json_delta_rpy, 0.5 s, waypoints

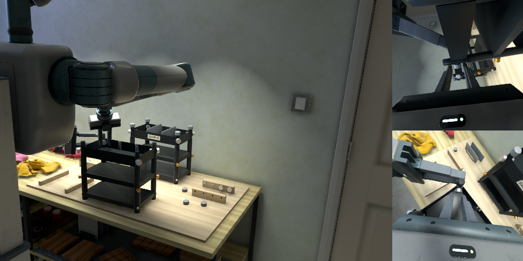R 545 130 1030, 37 34 -86, 76 -65 7, 24. L 588 183 1026, 76 -64 -8, -6 5 -100, 34. Base. Camera -626 -879 1511, 87 41 -26, 44 -90 5

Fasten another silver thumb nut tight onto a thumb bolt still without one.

{"right": {"position": {"x": -7.0, "y": -50.2, "z": 32.5}, "rotation": {"roll": 0.2, "pitch": 0.1, "yaw": -0.1}}, "left": {"position": {"x": -16.2, "y": 23.7, "z": 3.8}, "rotation": {"roll": 6.9, "pitch": 11.0, "yaw": 0.4}}, "base": {"forward": 0.0, "left": 0.2, "turn_left": 0.0}}
